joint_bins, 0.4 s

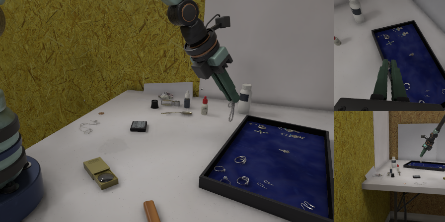R joints 41 21 119 1 171, 388 -335 870, 47 -41 -78, -56 -82 9, 6. Camera -188 -404 1038, 87 36 -35, 39 -92 2

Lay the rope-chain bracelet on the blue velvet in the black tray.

147 177 102 100 130 18
